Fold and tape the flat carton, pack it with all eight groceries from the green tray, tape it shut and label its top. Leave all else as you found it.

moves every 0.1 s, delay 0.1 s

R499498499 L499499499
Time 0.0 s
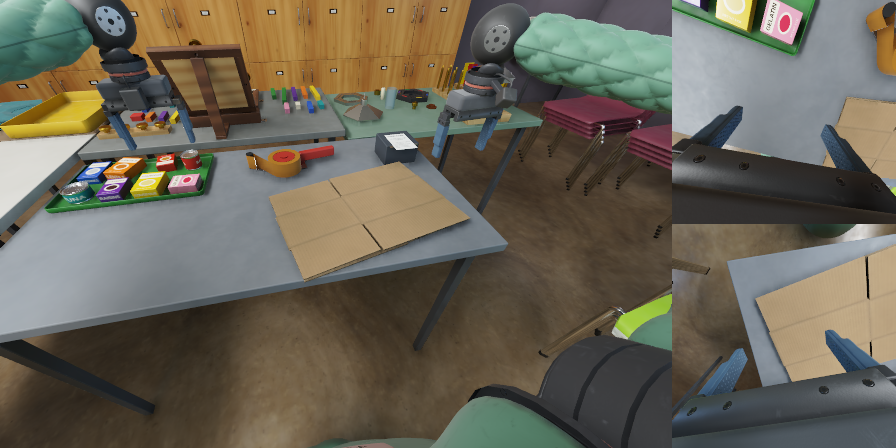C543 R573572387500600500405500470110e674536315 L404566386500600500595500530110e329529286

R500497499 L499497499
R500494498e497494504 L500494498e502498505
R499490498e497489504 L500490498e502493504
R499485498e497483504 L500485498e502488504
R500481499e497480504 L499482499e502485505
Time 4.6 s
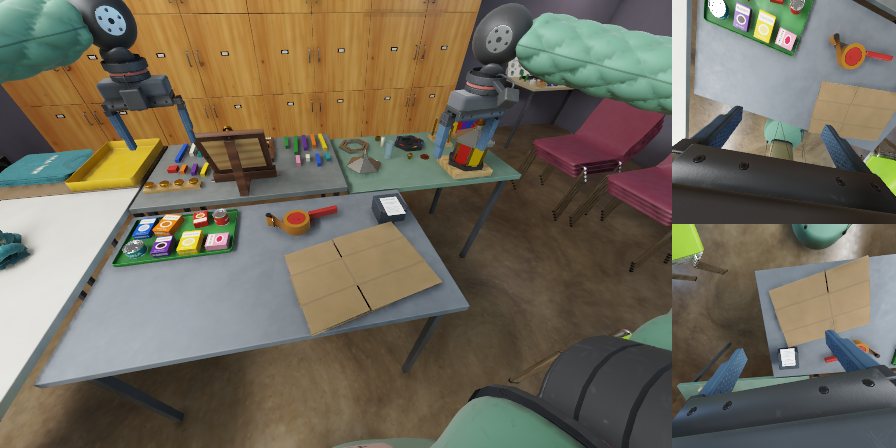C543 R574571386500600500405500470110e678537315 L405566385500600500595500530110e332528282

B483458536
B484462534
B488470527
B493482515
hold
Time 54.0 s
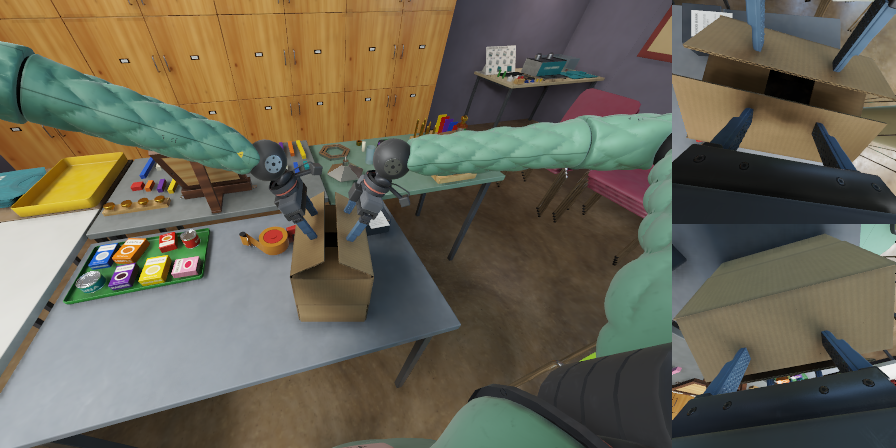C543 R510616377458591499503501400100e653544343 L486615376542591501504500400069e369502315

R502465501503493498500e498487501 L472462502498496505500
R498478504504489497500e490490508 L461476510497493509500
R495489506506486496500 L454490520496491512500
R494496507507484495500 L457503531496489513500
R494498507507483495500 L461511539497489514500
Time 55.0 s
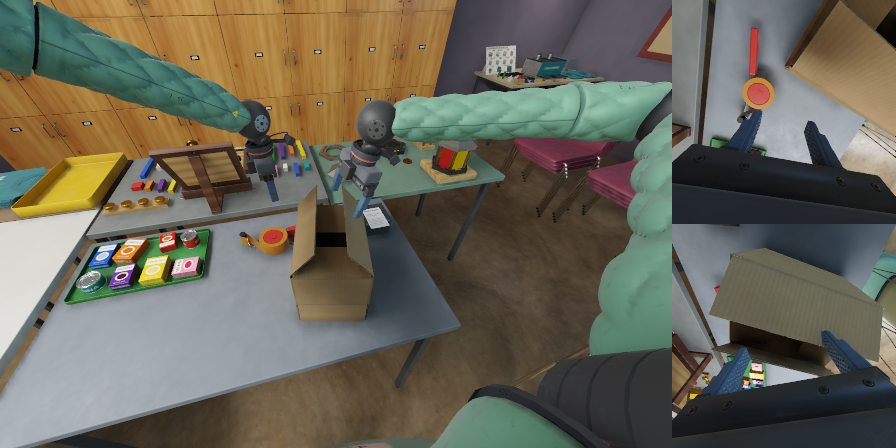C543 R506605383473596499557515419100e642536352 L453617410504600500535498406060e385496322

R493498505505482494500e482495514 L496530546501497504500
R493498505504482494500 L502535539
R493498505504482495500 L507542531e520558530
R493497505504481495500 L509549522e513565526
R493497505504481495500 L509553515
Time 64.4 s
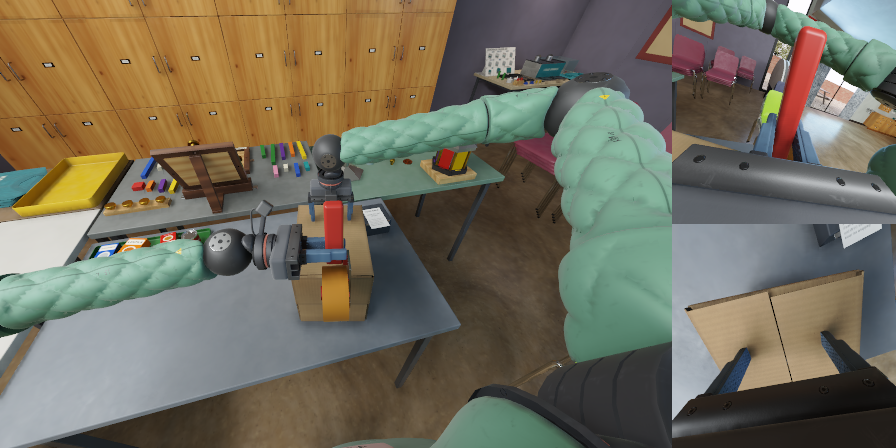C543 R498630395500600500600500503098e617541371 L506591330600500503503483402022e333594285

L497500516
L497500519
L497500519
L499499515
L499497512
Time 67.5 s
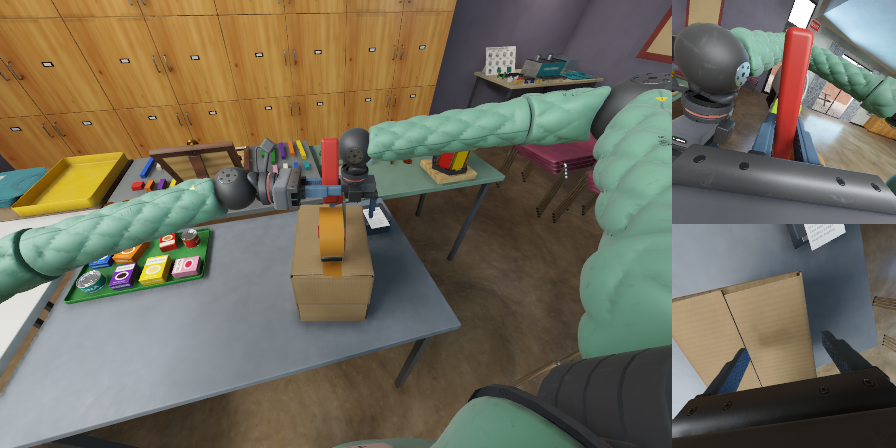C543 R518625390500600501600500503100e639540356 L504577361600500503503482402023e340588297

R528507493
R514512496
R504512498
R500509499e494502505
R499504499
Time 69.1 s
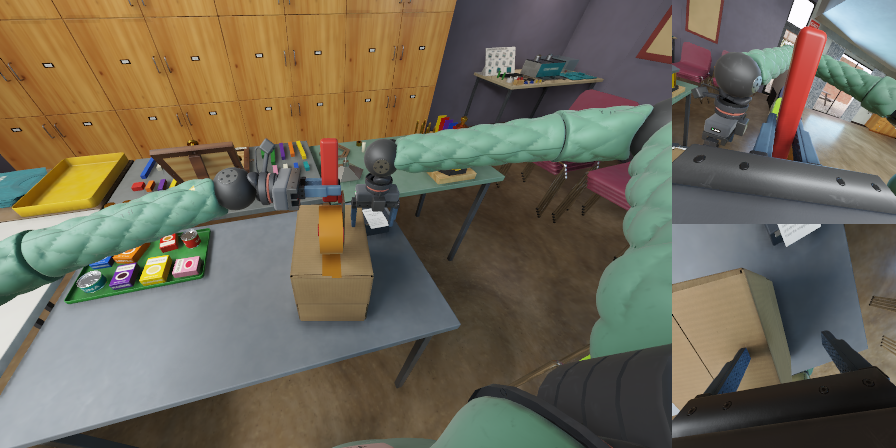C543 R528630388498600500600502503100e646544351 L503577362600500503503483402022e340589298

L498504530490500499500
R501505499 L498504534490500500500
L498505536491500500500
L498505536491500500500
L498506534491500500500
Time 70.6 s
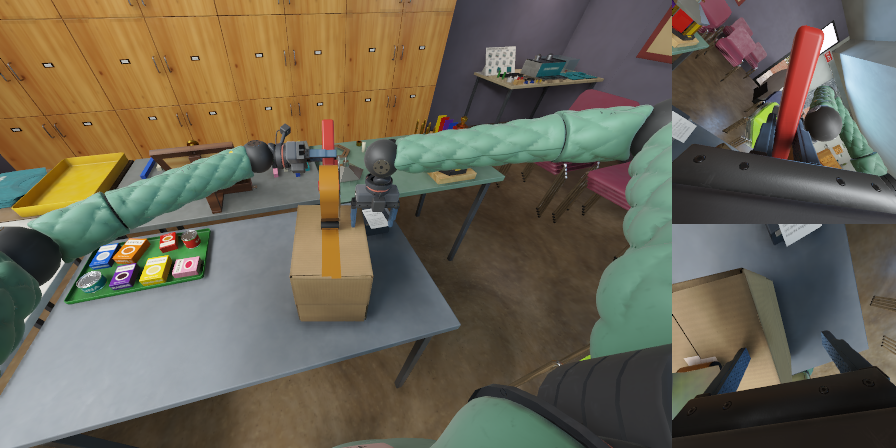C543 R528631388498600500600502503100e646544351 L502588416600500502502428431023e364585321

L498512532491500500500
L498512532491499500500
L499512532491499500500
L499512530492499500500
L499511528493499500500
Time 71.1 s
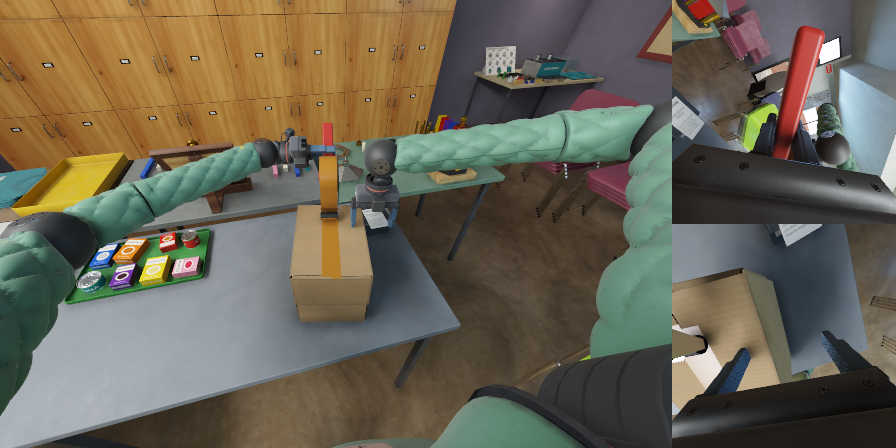C543 R528631387498600500600502503100e646544351 L501595434600500502501415448022e376584329

L498511528493499500500
L498512527493500500500
L498512527493500500500
L499511526493499500500
L499509523495499500500
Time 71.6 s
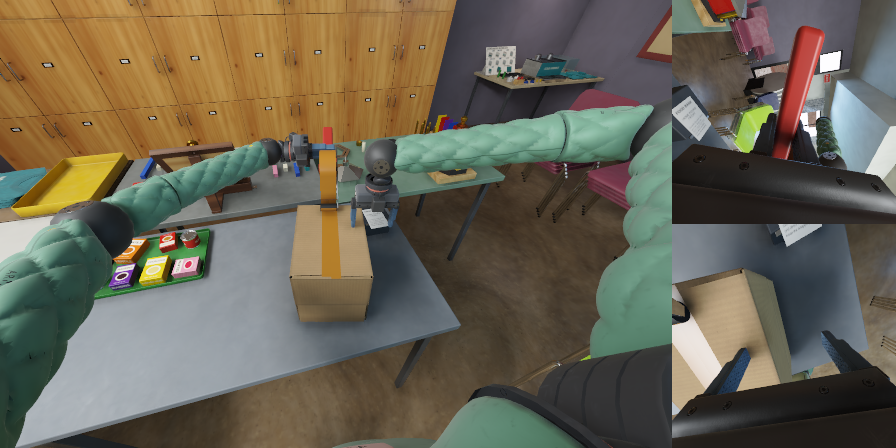C543 R528631387498600500600502503100e646544350 L500602450600500502501407464023e392584336

L499506519497499500500
L499505516498499500500
L499504513
L500506507
L500507502
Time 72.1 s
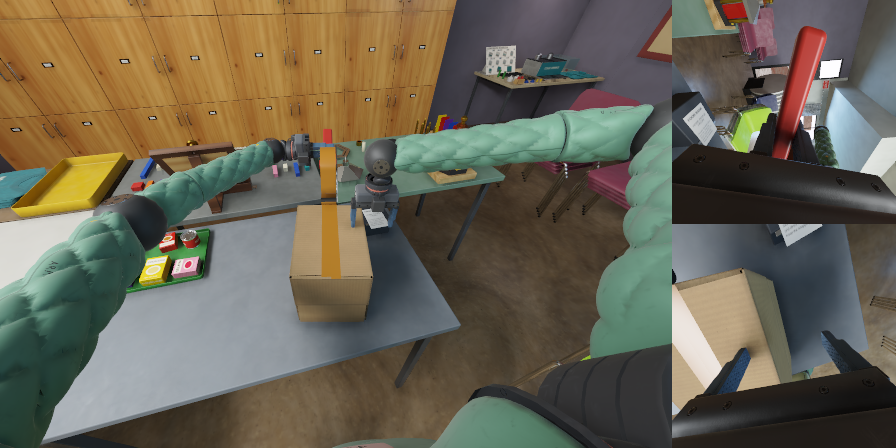C543 R527631387497600500600503503100e645544350 L500607460600500503501405468022e403585339

L499508495
L499508490
L499511492498500500500
L500514494
L501513494499501499500
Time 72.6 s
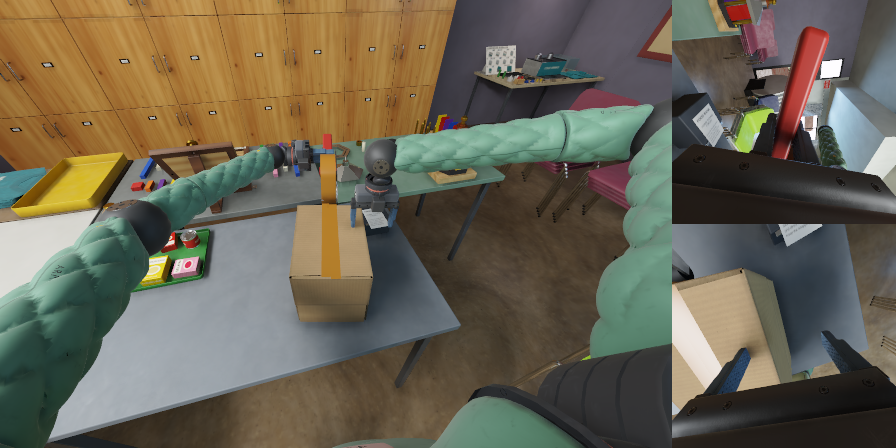C543 R528631387498600500600502503100e646544350 L500613458600500503501405468023e402589338

L501508493501500500500
L501494488507500500500
L500481481513500500500
L499475478516500500500
L499473477516500501500
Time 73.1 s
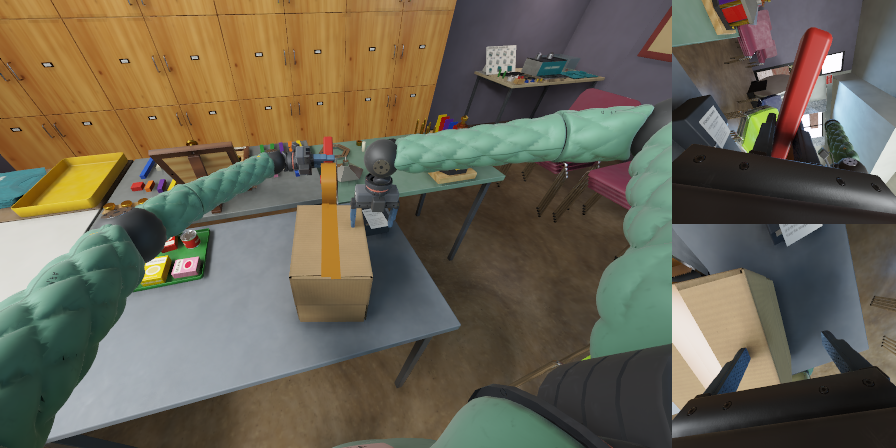C543 R527631387497600500600503503100e645544350 L500612452600500503501412453023e393590334

R501504498 L500474477517501501500
L501475476517501501500
L501478475517501500500
R501505498 L500479473517501500500
L499482474516500500500
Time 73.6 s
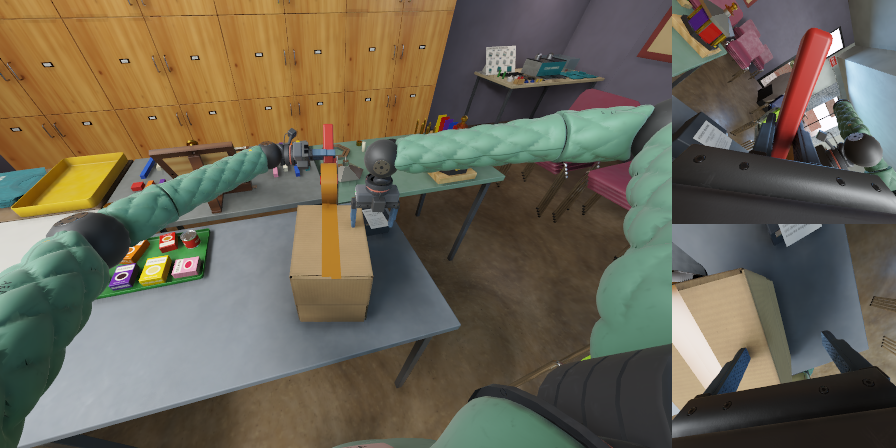C543 R528631387497600500600503503100e646544350 L501600440600500503502433426023e380589329

L500486479512500500500
L500492487506501500500
hold
hold
hold
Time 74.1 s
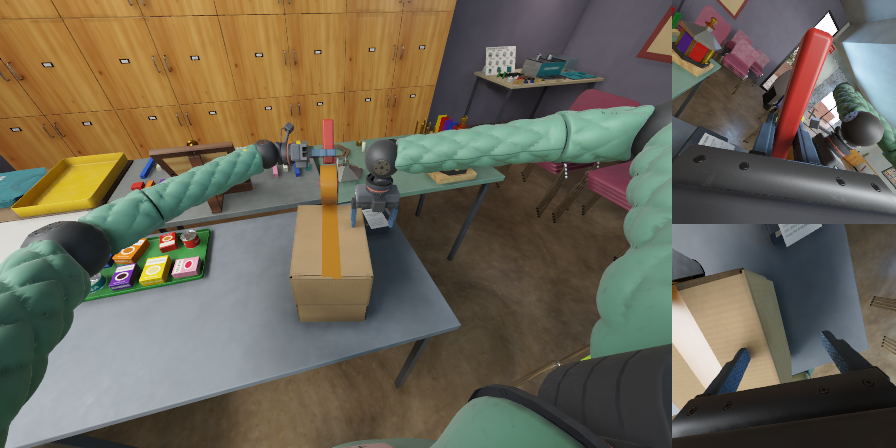C543 R528631387497600500600503503100e646544350 L501596434600500502502446416023e376590326

L499494505
L499489512
L499479518
L498471519500499500500
L497462509
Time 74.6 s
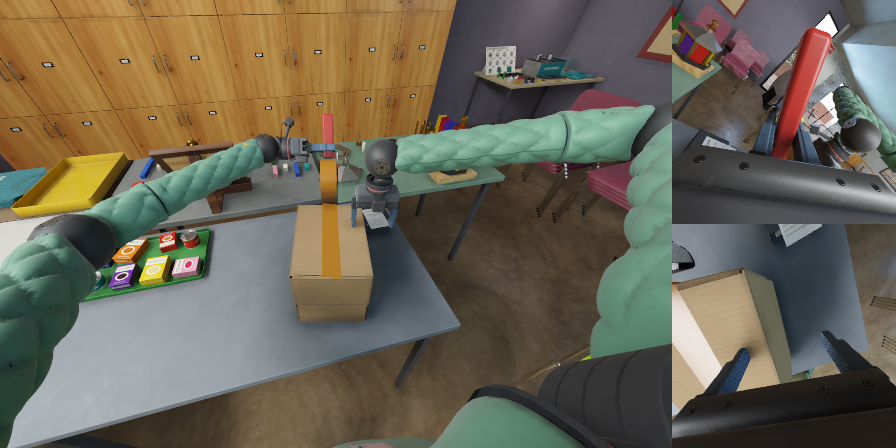C543 R528631387497600500600503503100e646544350 L501591440600500502502445416023e381585330

L494459495501499500500
L490462477502500500500
L486471463503500500500
L485482455504500499500
L485489450504501499500
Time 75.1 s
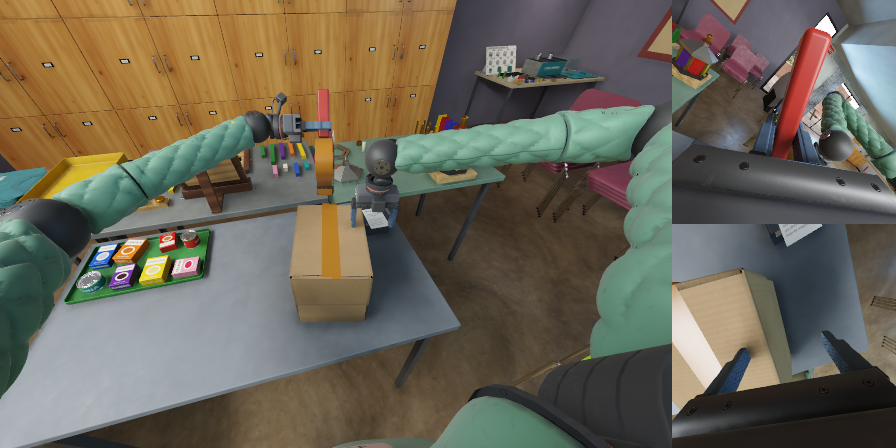C543 R528631387497600501600503503100e646544350 L497574431600500504504449414023e366578324

L487493446504501500500
L490495446505501500500
L492497445505501500500
L494497444505501500500
L496497444505501500500
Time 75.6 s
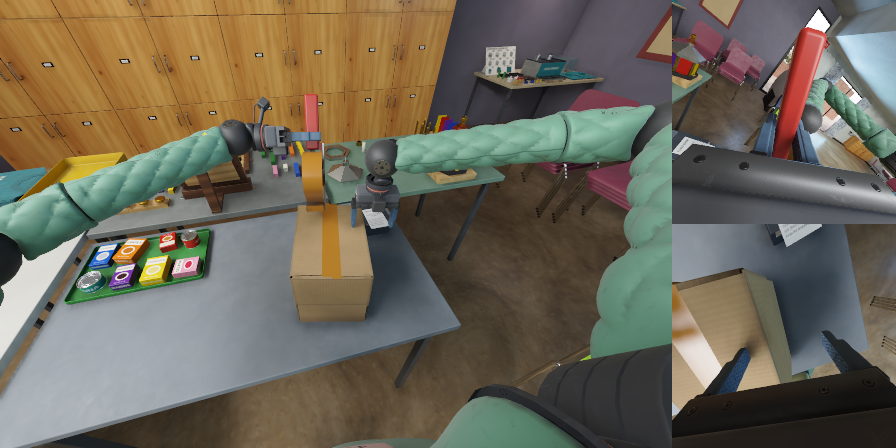C543 R528631387497600501600503503100e646544350 L491571403600500504503458409022e347580308

L499497445505501500500
L501497444505501500500
L503497443505500500500
L506498444504500500500e486507480
L509498446504501500500
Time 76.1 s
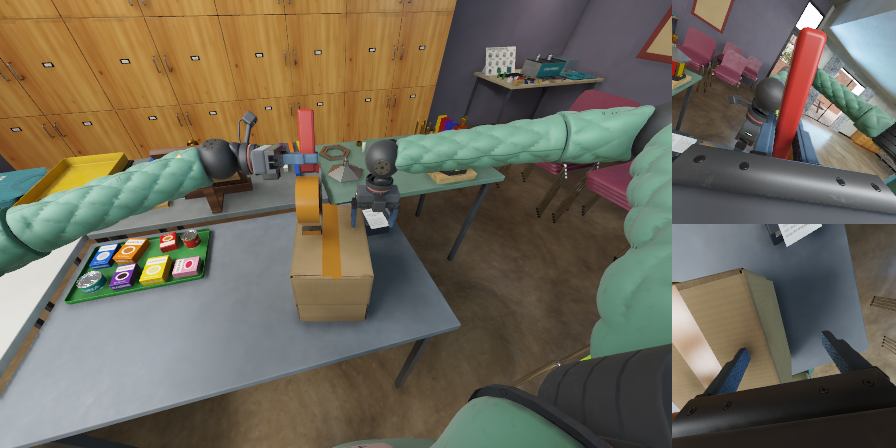C543 R528631388497600501600503503100e647544351 L492570374600500504504468405022e336581295

L511498446505501500500
L512499447505501500500
L515502448505501501500
L515506452504500501500
L514517459504500500500
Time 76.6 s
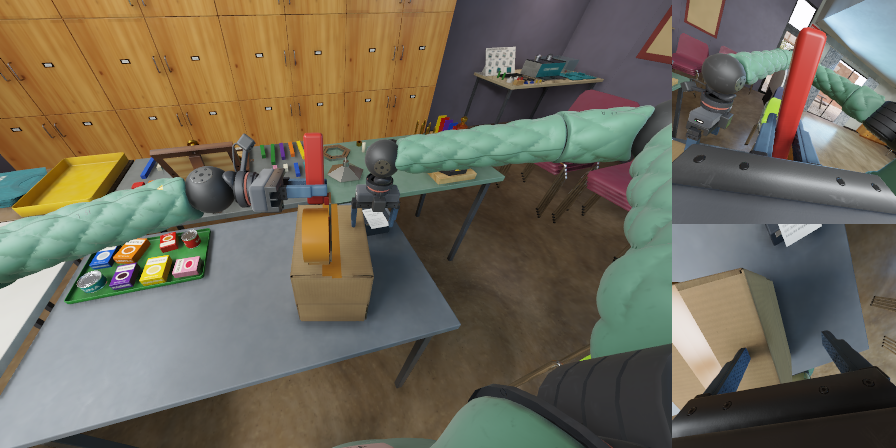C543 R528631388497600501600503503100e647544351 L499571346600500503503477403022e331580288

L512529467503501500500
L509536477502501500500
L507537486e506535493
L504529497500500500500e507531495
L501518505e506521498
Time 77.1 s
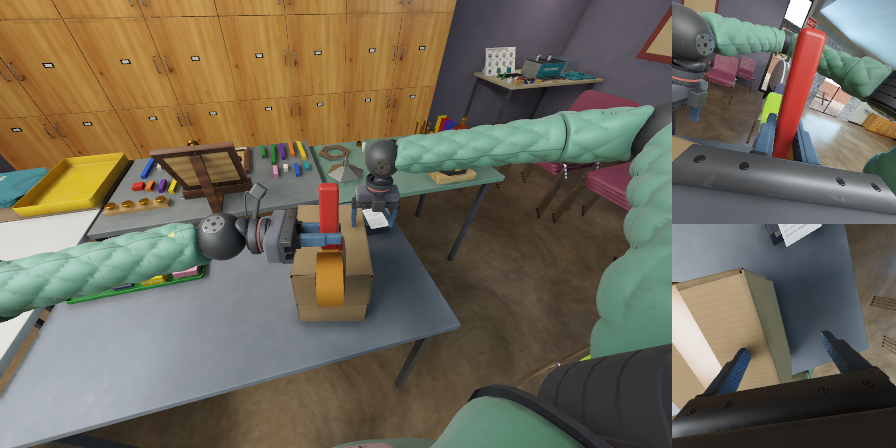C543 R528631388497600500600503503100e646544351 L504588333600500503503482402022e333593285

L500510508500500500500e505512501
L500503507
L499499504
hold
L499498499500500500500
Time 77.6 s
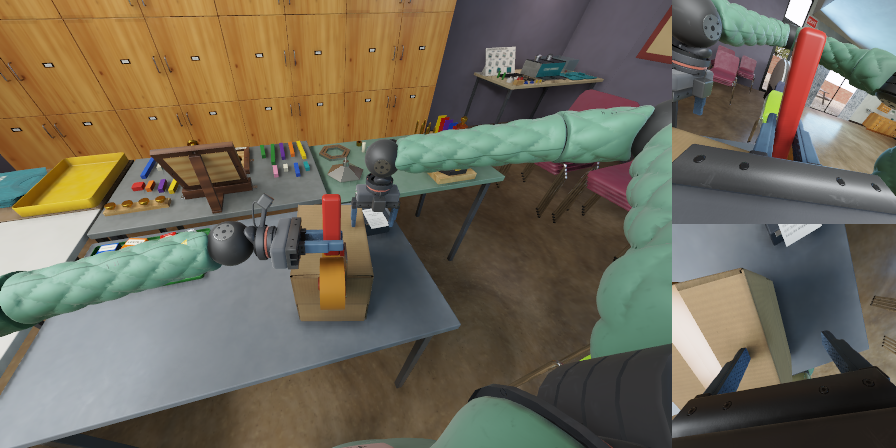C543 R528631388497600500600503503100e646544351 L504592337600500503503482402022e334596286

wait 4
L499498498
hold
hold
hold
L500498500
L500498502
L499498504
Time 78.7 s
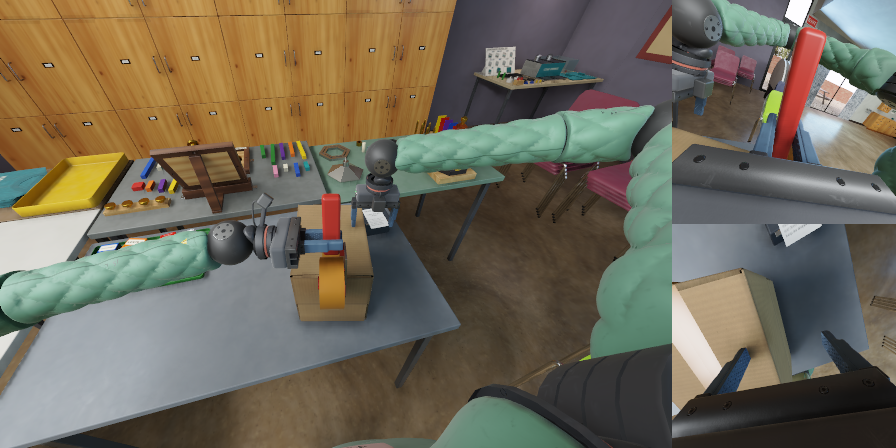C543 R528631388497600500600503503100e646544351 L504592338600500503503483402022e334596286

L499498504
L499498504
L499498503
L499498498500500500500
hold
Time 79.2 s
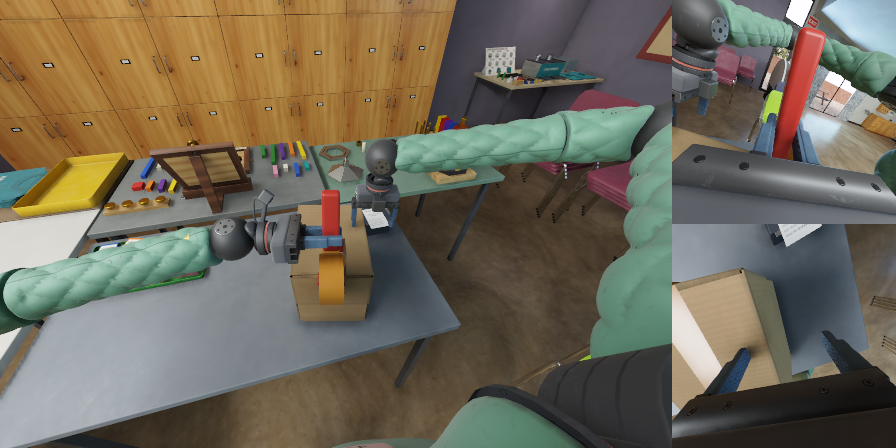C543 R528631388497600500600503503100e646544351 L504592340600500503503481402022e334595287

L500498497501500500500
hold
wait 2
L499497501501499499500
L499495503
L499490503502500500500
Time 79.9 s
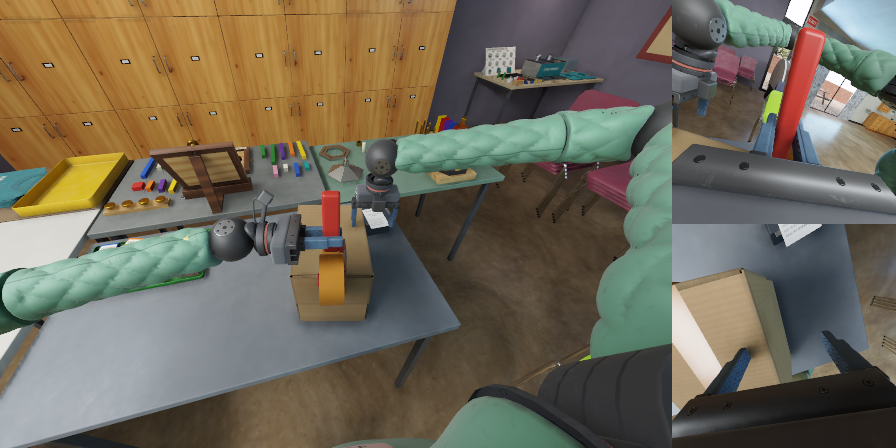C543 R528630388497600501600503503100e646544351 L504592340600500503503481402022e334596287

L500486501
L500486500
L499488500
L499491500
hold
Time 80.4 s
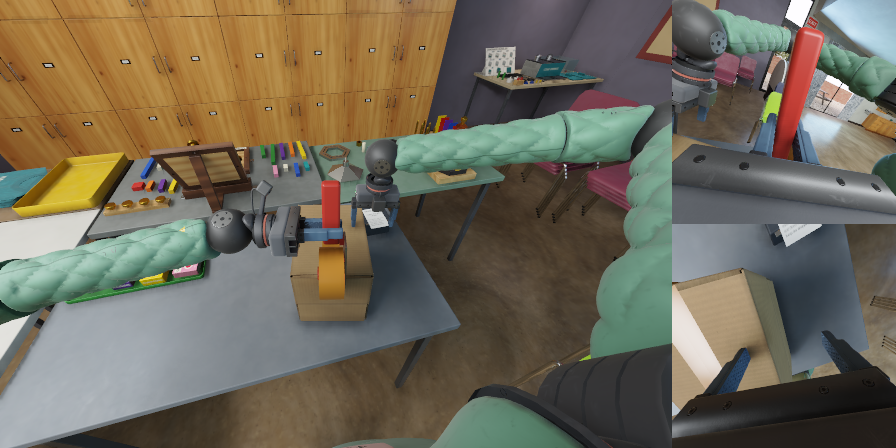C543 R528631388497600501600503503100e646544351 L504587340600500503503481402022e334591289

hold
hold
L499495500
L499492501
L499489501
L500488501
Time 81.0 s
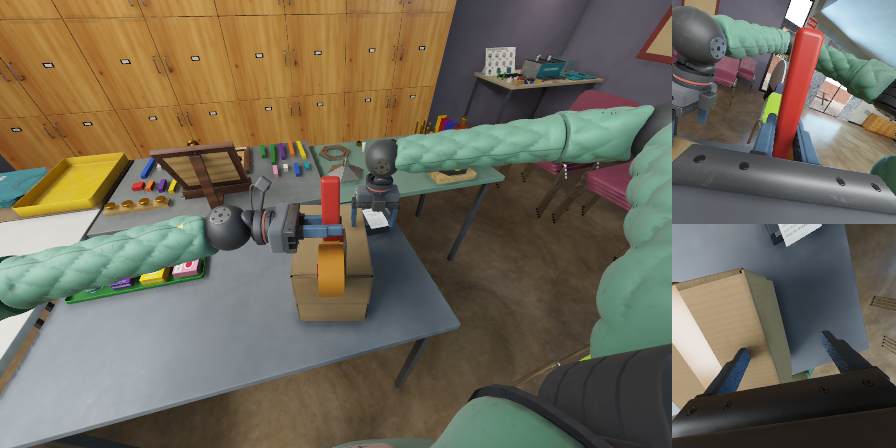C543 R528631388497600501600503503100e646544351 L504585341600500503503481402023e334589289

L500487501
L499487501
L499488502
L499491504
L499494508
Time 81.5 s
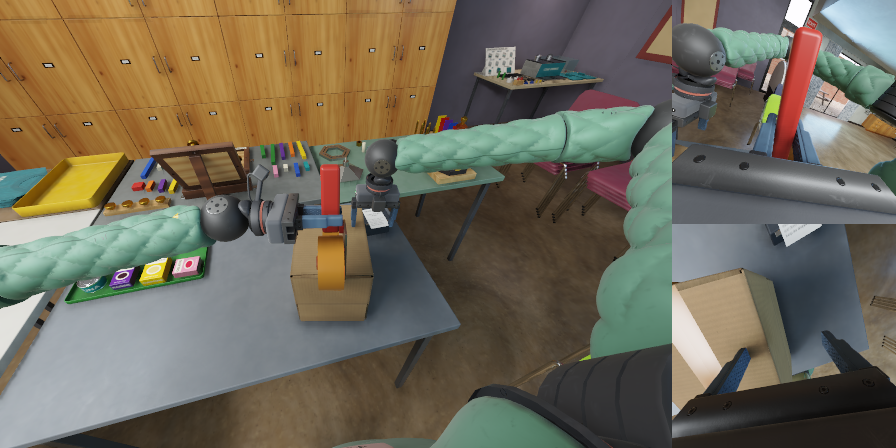C543 R528631388497600501600503503100e646544351 L504579342600500503503482402023e334585291

L499495513
L499497518
L498498522
L498499527
L498499530
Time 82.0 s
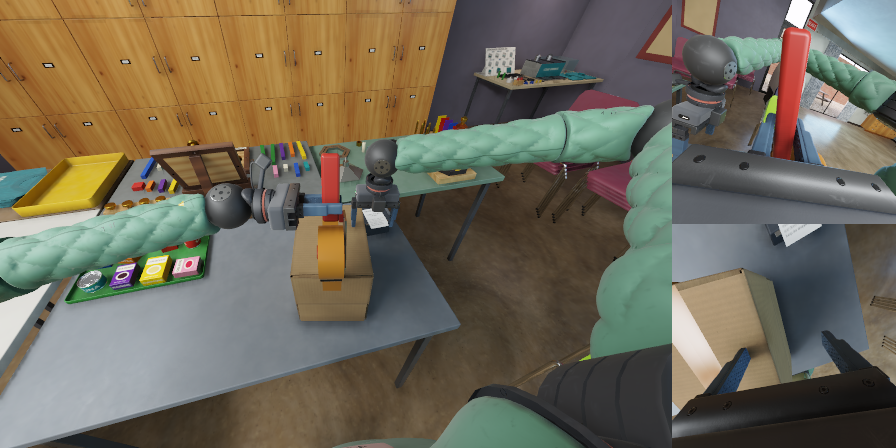C543 R528631388497600501600503503100e646544351 L504578351600500502502481402026e337586295

L498499528e511512509
L498500522e509511507
L498501512e506507505
Le503505502
hold
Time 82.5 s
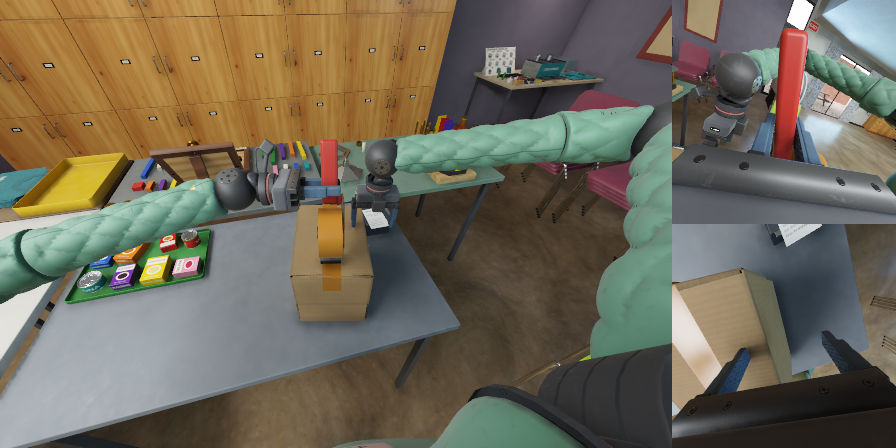C543 R528630388497600500600503503100e646544351 L503577362600500503502482402025e340588297

R500504499
L499502501
L499502510498500500500
R501505499 L499503521495500500500
L498503529493500500500
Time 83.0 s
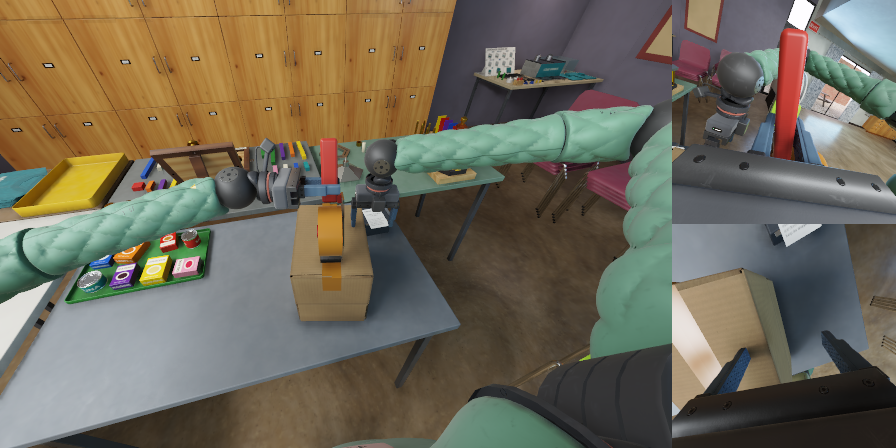C543 R528631388498600500600502503100e646544351 L503578365600499503502479402025e341588300

L498504534491499500500
L498504535491499500500
L498503535491499500500
L498504535490500500500
L498505535490500500500
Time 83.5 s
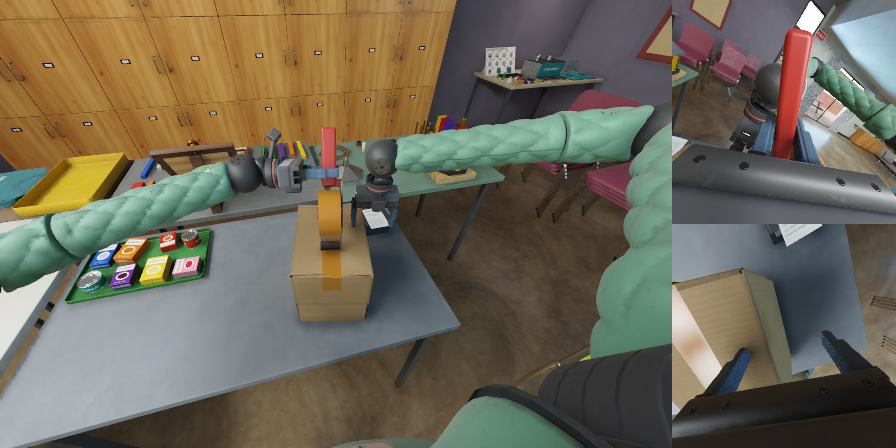C543 R528631388497600500600503503100e646544351 L503579383600499503502461408024e348586307

L497506535490500500500
L497507534490499500500
L498507534490499500500
L498506534491499500500
L498507534490500500500
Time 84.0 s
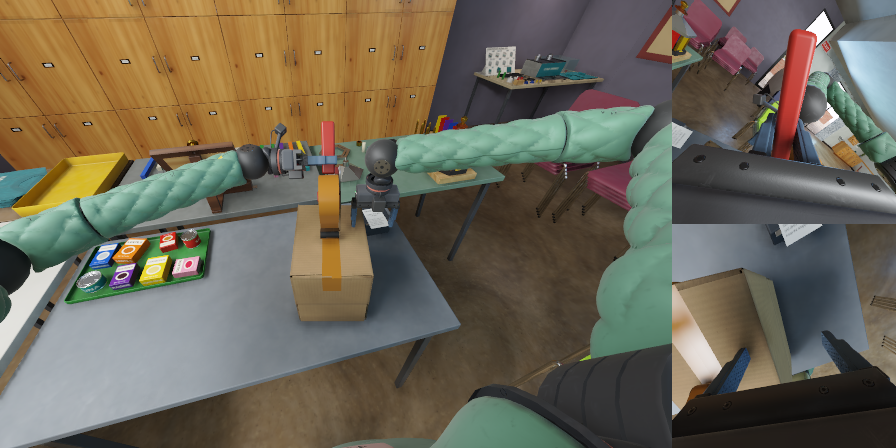C543 R528631388497600500600503503100e646544351 L502583402600500503502442418024e356584315

L498508534489500499500
L499510533490499500500e524506517
L498511533490499500500e525506517
L498511532490500500500e526502518
L498511533491499500500
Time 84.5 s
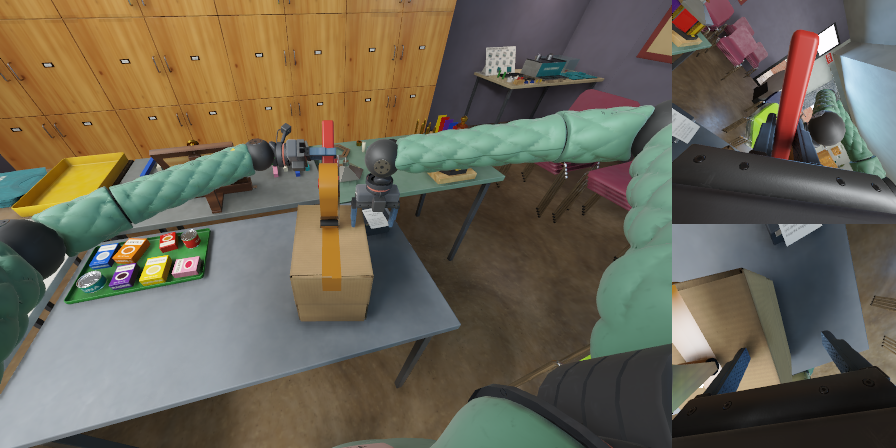C543 R528631388497600500600503503100e646544351 L501589421600500503501426433023e366583323

L498511532491499500500
L498511532491499500500
L499511530491500500500
L499511528492500499500
L499512528492499499500
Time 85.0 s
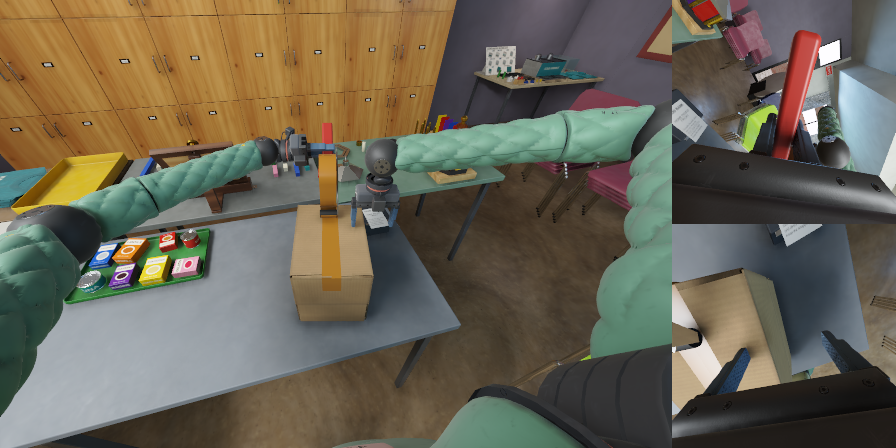C543 R528630387497600500600503503100e646544350 L501596438600500502501414449023e379582331

L498512528492499500500
L498511526493499500500
L499511526493499500500
L499509523494499500500
L499506519497500500500
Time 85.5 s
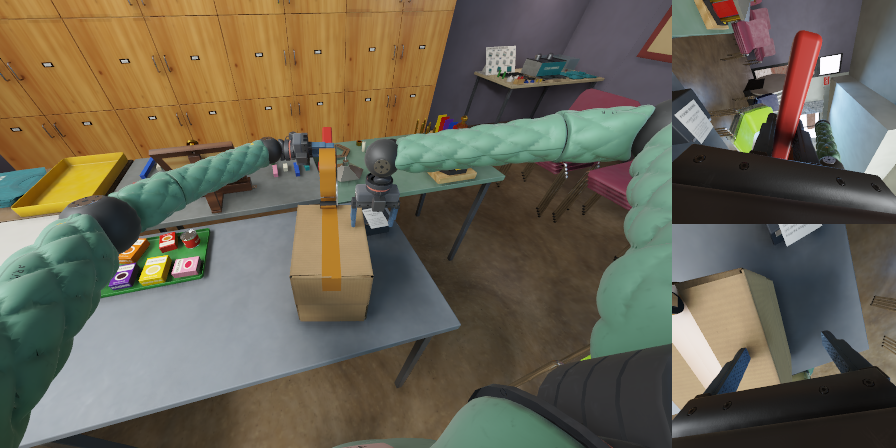C543 R528630387497600500600503503100e646544350 L500603454600500503501406465023e395583337

L499505516498500500500
L499504513
L499506507
L500507501
R500504498 L499508495
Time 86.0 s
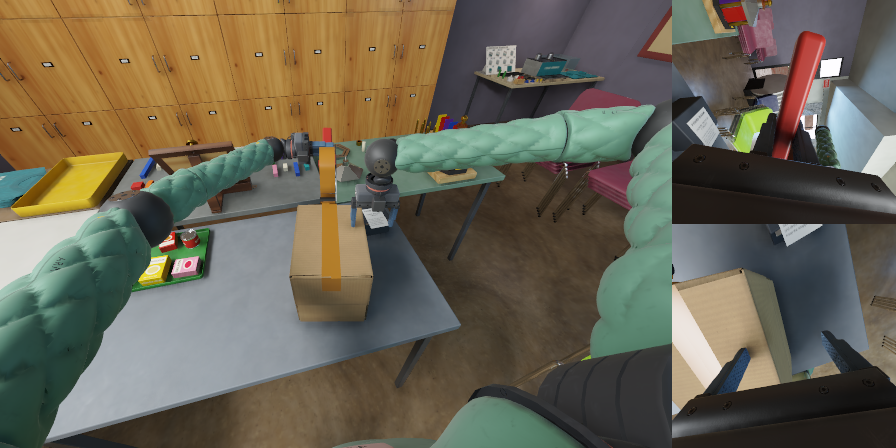C543 R528630387497600500600503503100e646544350 L500607461600500503501406467022e405584340

L500507491498499499500
L499510492
L499513495
L500513495499501500500
L501508493501501500500
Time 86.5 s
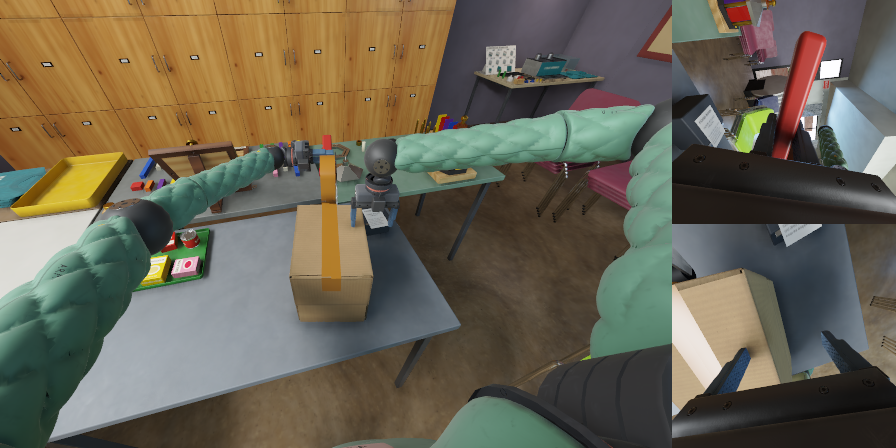C543 R528630387497600500600503503100e646544350 L500614459600499503501406467022e404588338

L501495487507500500500
L500481481513500501500
L499474477516500501500
L499472476517500500500
L500474477516501500500
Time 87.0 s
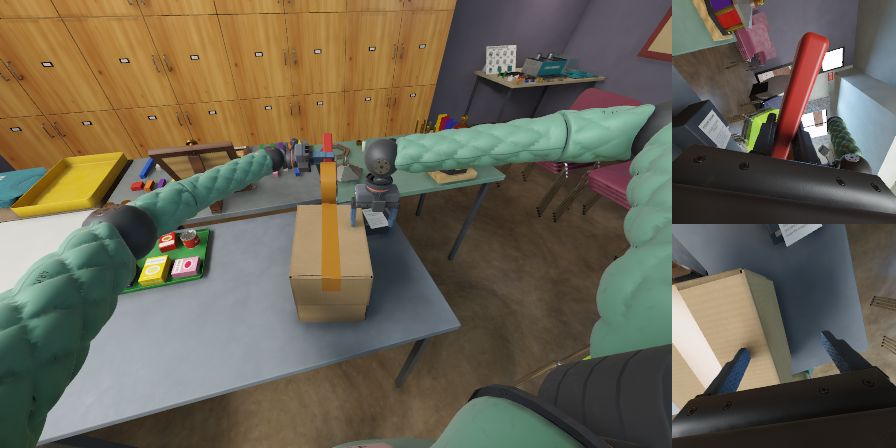C543 R528630387497600500600503503100e646544350 L500609451600500504502416446023e390588334

L500476477517501501500
L500477475518500501500
R501505499 L500480473517500500500
L500483475515501500500
L500486479512501500500
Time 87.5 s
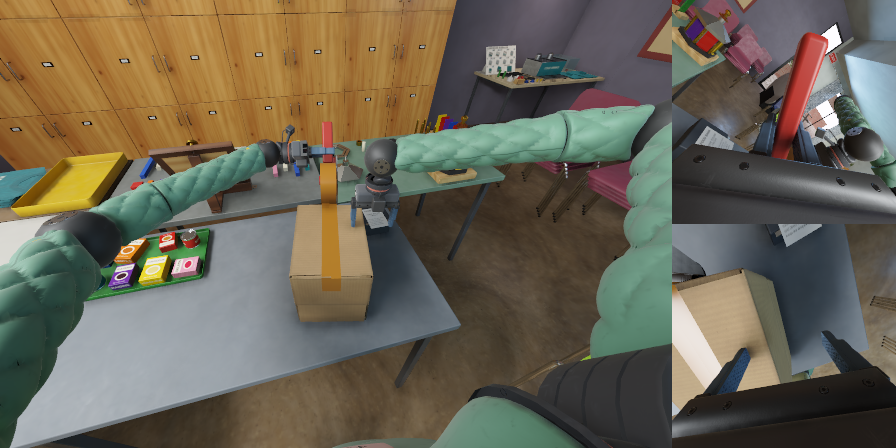C543 R528630387497600500600503503100e646544350 L501598439600500504503439421023e378588328

L500491488506500500500
hold
hold
hold
R501498498 L499495505
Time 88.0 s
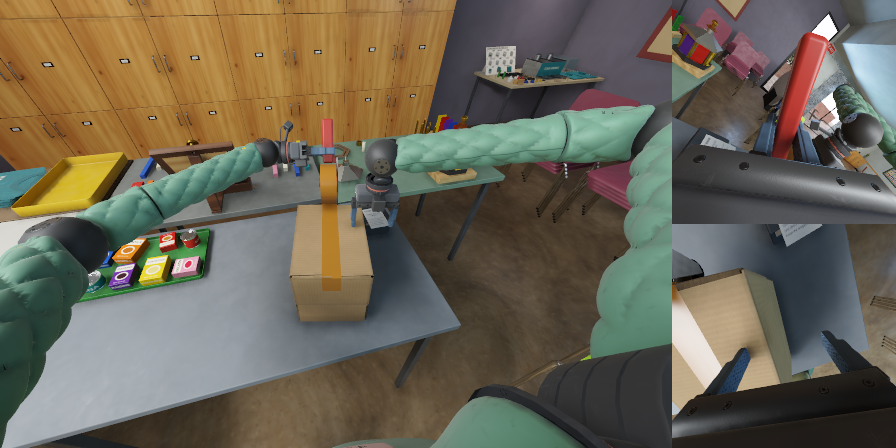C543 R528630387497600500600503503100e646544350 L501595435600500503503446416023e376588327

R501491498500501497500 L499489512
R500482499502504499500 L499478518
R499477498503507502500 L498467519
R500482497504510506500 L498462513501498499500
R500490497505513508500 L496464507503495499500
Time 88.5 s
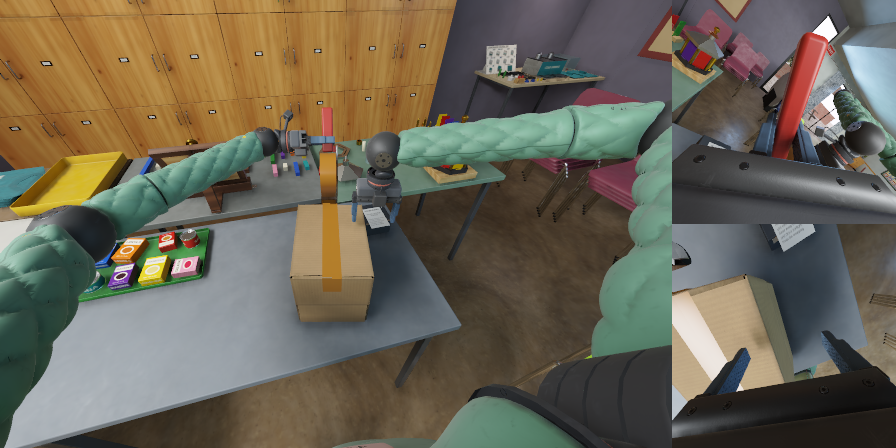C543 R528624386496600503600504496100e649543346 L501586443600500503503446416023e380581330

R500494497506515509500e512504489 L494476506505491498500
R499496498506515509500 L491488507507487497500
R499497499505514510500 L490498508508485496500
R499497499505514511500 L490502509508484497500
R501496499504514512500 L489504509507483498500
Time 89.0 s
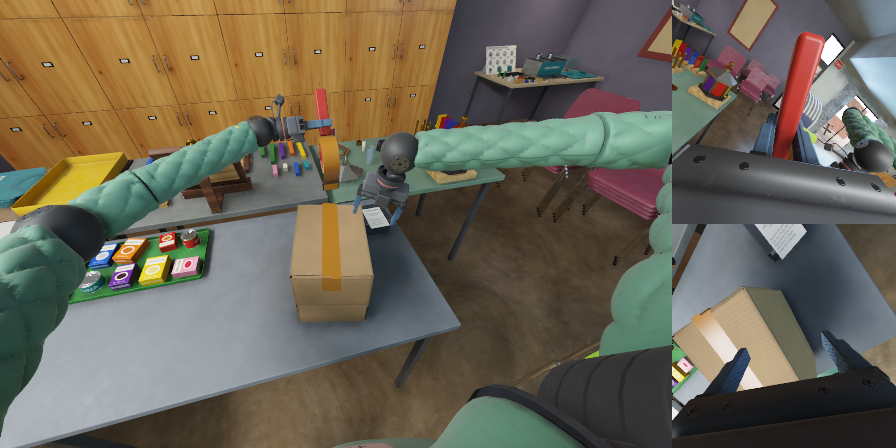C543 R528622387481597516593523471100e658546338 L497578448597493524519457412022e375586327

R501496498504514512500 L490504507507482500500
R501496497503514513500 L489505506506482502500
R500495497502513513500 L488504506505482503500
R500495498502513514500 L487505507504482504500
R499496498502512514500 L487506507503482506500
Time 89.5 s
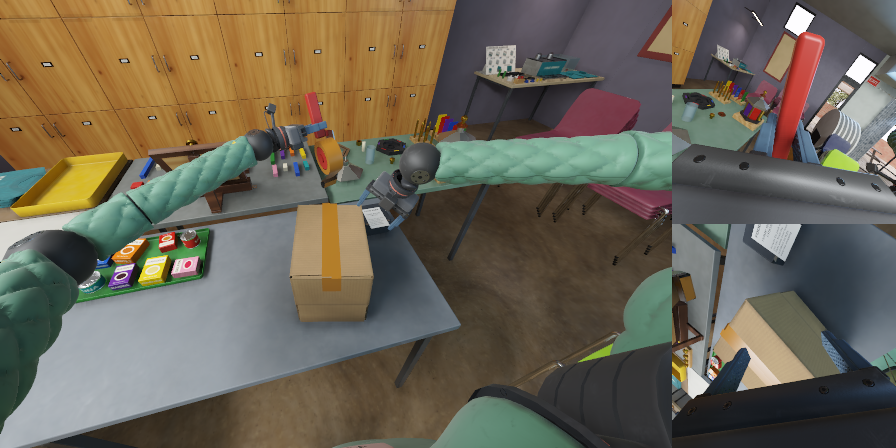C543 R529620386465589529574545450100e666551328 L491582453584491554549470418022e369593321

R500496498501511514500 L487507506502483508500
R500495498500511515500 L488506505500484509500
R500495497499511516500 L488506504499484510500
R500495497499510516500 L487506503498485511500
R500495497498509516500 L486507502496486513500
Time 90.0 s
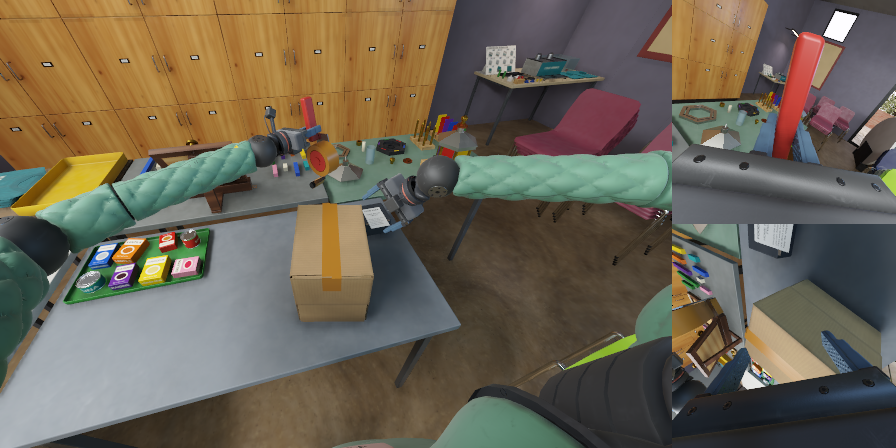C543 R529618386449577538547563437100e674555317 L485587457564502577576483438022e363573322

R500494497497507517500 L486507501494488514500
R501495496495507517500 L486507500493489515500
R500495496495506517500 L487508499492490515500
R500495496494504517500 L486507498491491515500
R500495496493503517500 L487508496490493515500
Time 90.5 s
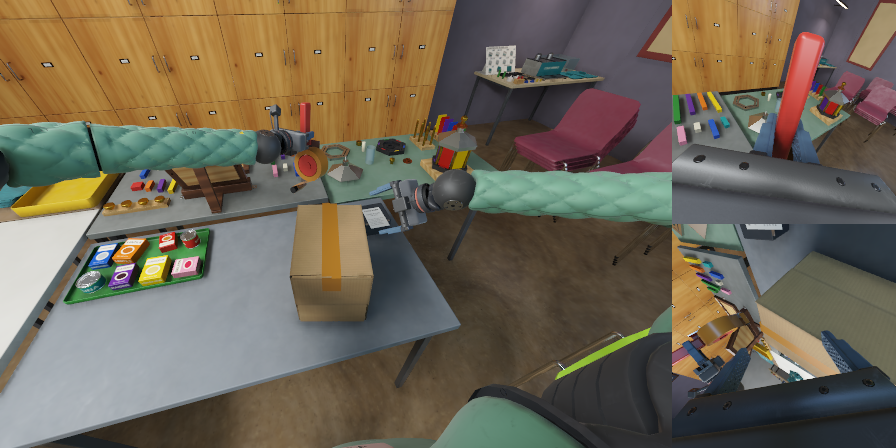C543 R529616385432561541517567428100e678557307 L477592458543525587590501456022e369532326

R500497496491503516500 L487508495489495515500
R499499495490501516500 L488508494488496515500
R499501495491500513500 L490506494489498513500
R500502496493500510500 L492504494491499511500e545462505
R499503495493499509500 L493504494491500509500e540473505
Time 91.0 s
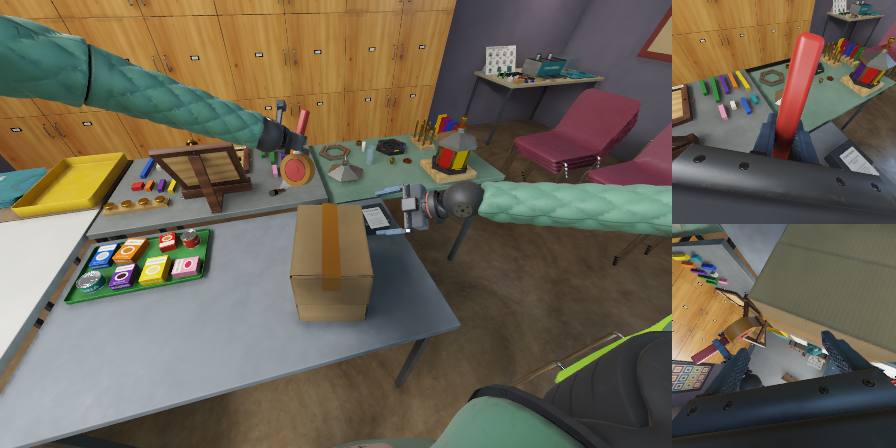C543 R530616384418546534497556418100e680558303 L471597456526550583590518461022e389500326

R497503495493499508500 L494507494491500508500e541478506
R498503496493499507500 L496509493492501507500e542482507
R498502496493498506500 L497510493493502507500e546483507
R499502495493498506500 L496510493493502507500e550483506
R499502495492498507500 L494514492491502508500e544491508
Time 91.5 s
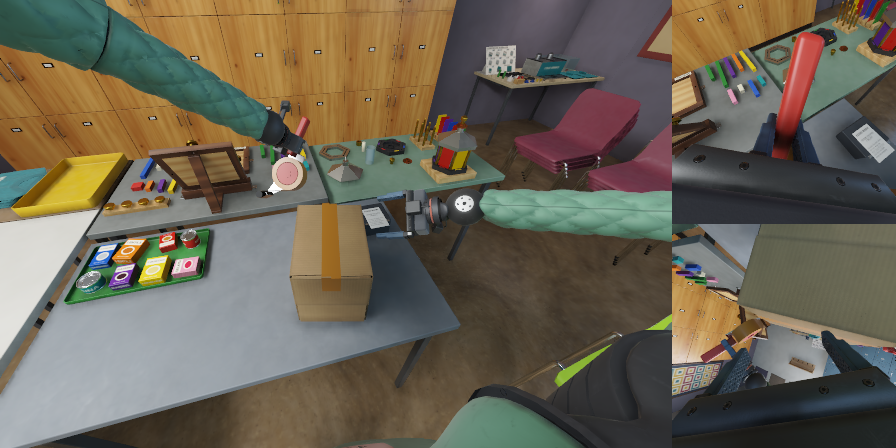C543 R530619382412539527492544411100e680559303 L468602454519564574586525456022e405488326

R500503495491497507500 L494521491490502508500e531504511
R499503495491497507500 L494527490490503508500e522513514
R498504496493497505500e496508507 L495522491492503506500e514515513
R499504497495498503500e497510506 L498513492494502504500e505516510
R500505496496498503500e497512505 L498509493496502503500e494521510
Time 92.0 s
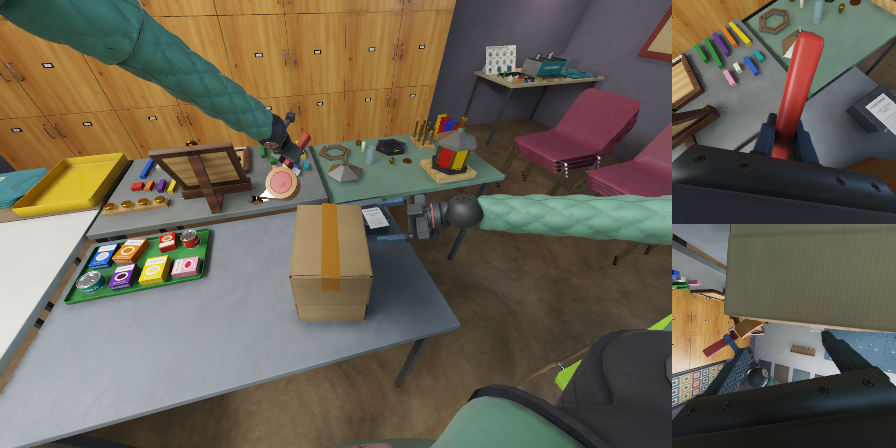C543 R530622381407532518492531405100e679561304 L465614451513577563581529448022e412490328

R500504496497499502500e497512505 L499509493496502503500e487525510
R499504498497499502500e497512505 L497508494496501503500e483527510
R499505498496498502500e496514505 L497510494496501503500e483530510
R499505498496498502500e497514504 L497509495496502503500e485529509
R500505497497499502500e497515503 L498509495496502502500e486529509
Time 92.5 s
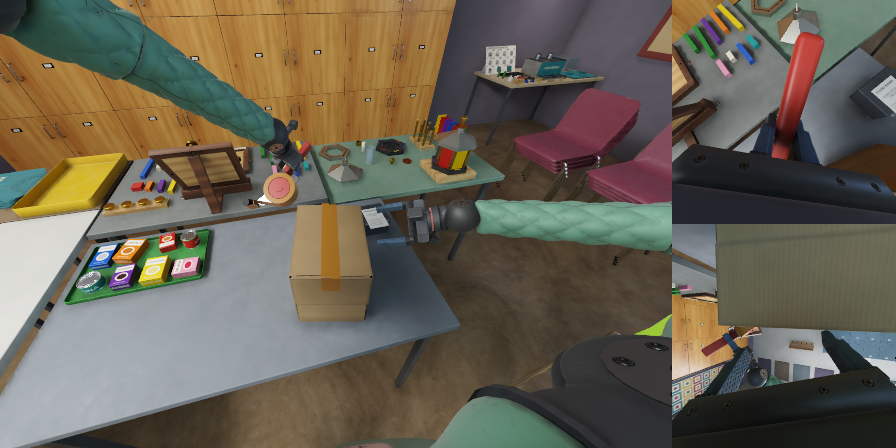C543 R530625380405529513494523403100e679566304 L464620449511581557577529444022e405497331

R501510497496499502500e497518503 L498511494495502503500e483534510
R502521496494498502500e495525505 L498520491493504505500e477547513
R501528496493497503500e493532506 L495526490491505506500e475555513
R500533497492496504500e491538505 L494531490489506506500e477562512
R500539496490495504500e489546503 L494537488486508507500e478572511
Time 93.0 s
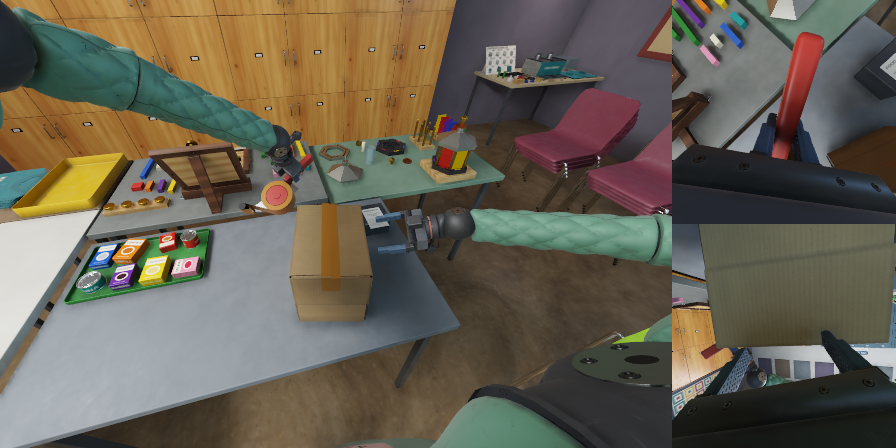C543 R531636379403525506497513401100e677577305 L463630447507588546571528435022e392517334

R501538496491495503500e489547500 L494542487485509507500e487572511
R501528496493497502500e490540498 L495544486485510506500e502560512
R501516496496499501500e493527498 L496544485485511505500e513550512
L497546484485511505500e519548512
Re496508503 L496548486486511504500e522550512
